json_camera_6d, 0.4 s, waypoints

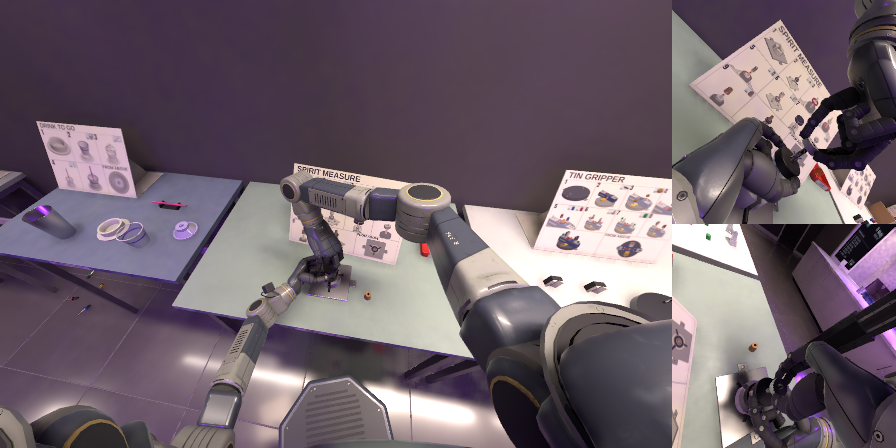R -17 102 670, 0 64 77, 60 62 -51, 20, tips 14 27 124, 24 62 125, 6 62 125, -10 43 56, -22 42 51. L -21 137 714, 99 -11 9, 14 76 -63, 28, tips 15 -17 124, 15 -74 125, 7 -45 62, -10 -43 56, -22 -42 50. Base. Head -9 50. Camera 730, 0 -64 -76
{"right": {"position": [-0.017, 0.102, 0.670], "rotation": [0.803, -0.455, 0.385, 0.596, 0.617, -0.514], "gripper": 0.020, "thumb": [0.014, 0.027, 0.124], "index": [0.024, 0.062, 0.125], "middle": [0.006, 0.062, 0.125], "ring": [-0.010, 0.043, 0.056], "little": [-0.022, 0.042, 0.051]}, "left": {"position": [-0.021, 0.137, 0.714], "rotation": [0.003, -0.640, -0.768, 0.142, 0.761, -0.634], "gripper": 0.028, "thumb": [0.015, -0.017, 0.124], "index": [0.015, -0.074, 0.125], "middle": [0.007, -0.045, 0.062], "ring": [-0.010, -0.043, 0.056], "little": [-0.022, -0.042, 0.050]}, "base": [0.000, 0.000, 0.000], "head": [-0.151, 0.868]}

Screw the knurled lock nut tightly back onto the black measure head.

{"right": {"position": [-0.016, 0.106, 0.676], "rotation": [0.803, -0.455, 0.384, 0.596, 0.617, -0.514], "gripper": 0.005, "thumb": [0.017, 0.044, 0.119], "index": [0.022, 0.053, 0.122], "middle": [0.006, 0.054, 0.122], "ring": [-0.010, 0.043, 0.056], "little": [-0.021, 0.042, 0.051]}, "left": {"position": [-0.020, 0.137, 0.714], "rotation": [0.003, -0.641, -0.767, 0.142, 0.760, -0.635], "gripper": 0.013, "thumb": [0.016, -0.035, 0.121], "index": [0.016, -0.057, 0.122], "middle": [0.007, -0.044, 0.063], "ring": [-0.010, -0.043, 0.056], "little": [-0.021, -0.042, 0.050]}, "base": [0.000, 0.000, 0.000], "head": [-0.153, 0.868]}
